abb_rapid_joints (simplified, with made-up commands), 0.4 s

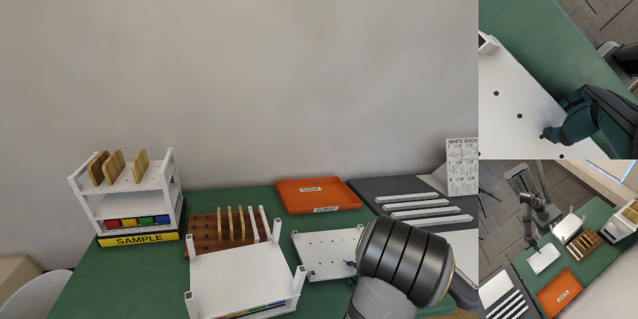R joints 36 22 -17 124 45 30 91, 361 -275 768, 83 -1 -56, -56 0 -83, 21, tips 13 22 105, 18 56 105, 4 55 105. Torso joints 443. Base. Camera 28 147 1439, 85 -10 -52, -12 -99 0
MoveAbsJ [35.7,22.1,-17.3,123.7,44.9,30.5,90.9], v10, fine, tool0;
g_MoveTo 20.8;
Set_thumb [12.8,22.3,104.7];
Set_index [17.6,56.2,105.4];
Set_middle [3.6,55.1,105.0];
Set_torso [443.0];
Set_base [0.0,0.0,0.0];

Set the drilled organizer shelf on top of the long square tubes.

MoveAbsJ [35.8,22.2,-17.2,123.6,45.1,30.4,90.8], v10, fine, tool0;
g_MoveTo 13.6;
Set_thumb [12.8,24.5,104.1];
Set_index [17.6,53.4,105.6];
Set_middle [3.6,48.0,105.4];
